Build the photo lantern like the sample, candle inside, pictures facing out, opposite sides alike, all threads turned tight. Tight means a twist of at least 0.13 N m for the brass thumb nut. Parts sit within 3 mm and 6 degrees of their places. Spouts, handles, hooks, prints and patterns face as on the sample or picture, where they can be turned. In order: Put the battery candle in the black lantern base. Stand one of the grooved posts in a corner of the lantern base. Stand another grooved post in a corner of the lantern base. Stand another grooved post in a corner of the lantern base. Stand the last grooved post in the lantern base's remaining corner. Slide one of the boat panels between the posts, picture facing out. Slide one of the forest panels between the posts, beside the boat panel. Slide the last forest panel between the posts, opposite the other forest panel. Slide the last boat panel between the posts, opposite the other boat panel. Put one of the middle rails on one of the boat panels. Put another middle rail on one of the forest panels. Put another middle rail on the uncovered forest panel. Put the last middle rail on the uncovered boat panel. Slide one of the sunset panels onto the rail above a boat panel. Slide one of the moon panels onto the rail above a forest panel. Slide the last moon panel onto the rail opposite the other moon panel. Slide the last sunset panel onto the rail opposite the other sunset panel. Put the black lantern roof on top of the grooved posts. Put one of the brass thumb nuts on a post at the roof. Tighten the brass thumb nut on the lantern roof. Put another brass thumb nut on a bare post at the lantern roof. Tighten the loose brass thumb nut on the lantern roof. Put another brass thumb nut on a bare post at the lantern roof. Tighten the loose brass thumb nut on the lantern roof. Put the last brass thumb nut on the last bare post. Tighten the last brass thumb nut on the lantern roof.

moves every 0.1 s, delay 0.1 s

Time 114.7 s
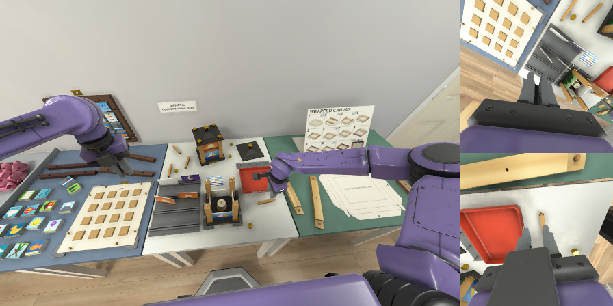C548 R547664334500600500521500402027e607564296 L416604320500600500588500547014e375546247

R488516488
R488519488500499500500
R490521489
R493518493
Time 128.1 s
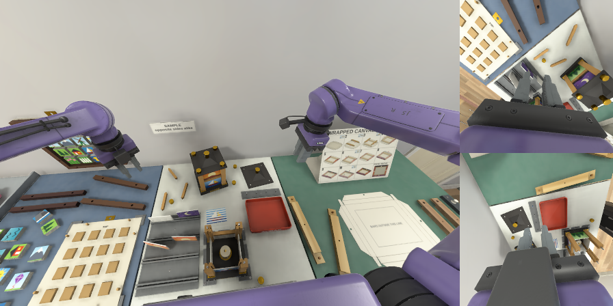C548 R560604337500600500509500400022e618548276 L417611327500600499561500579027e378543253

L505535530500443500500e522494532
L505535531501443500500e525495533
L504535531501443501500e527497534
L505535531501442501500e529500534
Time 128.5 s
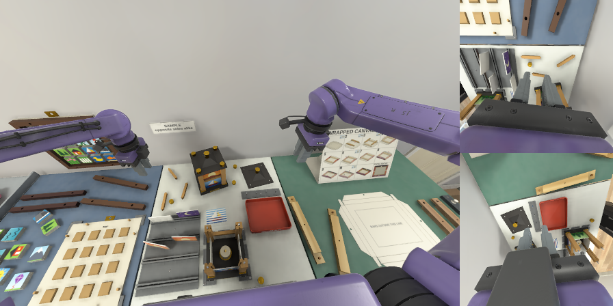C548 R560604337500600500509500400022e618548276 L419623337500600499499501600027e386541263

L505535530500442500500
L505535530501442500500
L504535531501443500500
L505535531501443500500
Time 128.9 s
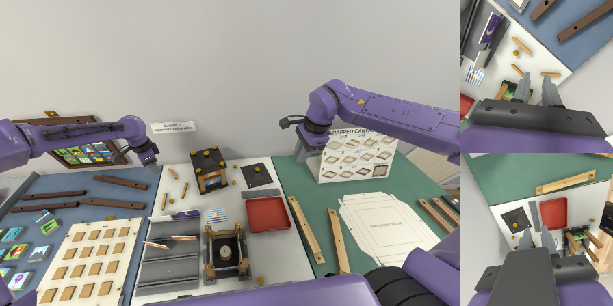C548 R560603337500600500509500400022e618548276 L420635347500600499436501577027e396541275

L505535531501443500500e532520532
L505534530500442500500e531525530
L505535530500442500500e531529528
L505535531501442500500e531533526
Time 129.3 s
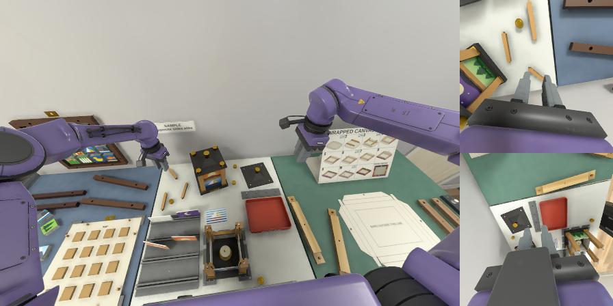C548 R560603337500600500509500400022e618548276 L422647358500600499402500520027e407547287

L505535531501443500500e530538524
L505532528501447500500e528539520
L505528524501454500500e523539516
L504521518501465500500
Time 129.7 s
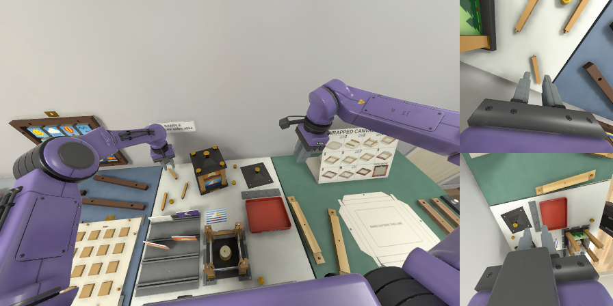C548 R560604337500600500509500400022e618548276 L423659368500600499410500456027e418560295

L502514513501476500500
L501507507500487500500
L500503503
hold
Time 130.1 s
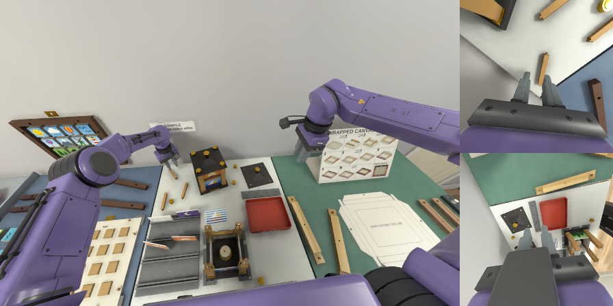C548 R560603337500600500509500400022e618548276 L424663372500600500426500433027e423569298

hold
hold
L500500500500504500500
L499500499500510500540
L499500499500521500540
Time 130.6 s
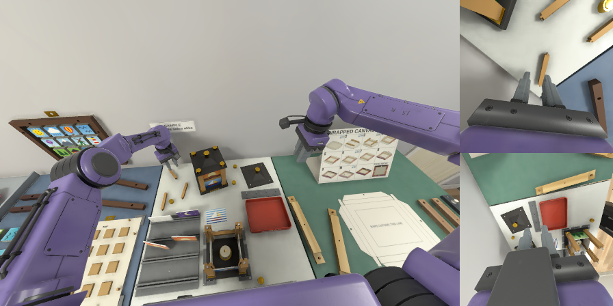C548 R560603337500600500509500400022e618548276 L424664372500600499424500435027e423570298

L498501498501531500540
L498501498501540500527
L497501498500547500500
L498501498500550500500
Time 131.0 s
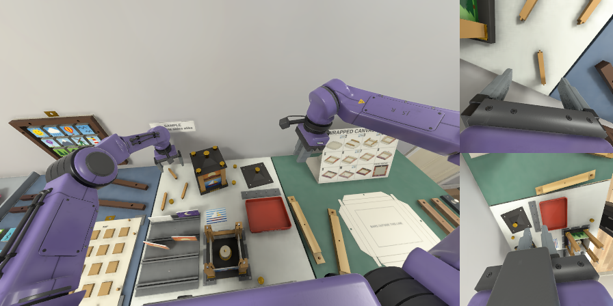C548 R560603337500600500509500400022e618548276 L424664372500600500406500466094e421569298

L498501498500552500500
L498501498500552500500
L497501498500552500500
L497501498500548500500
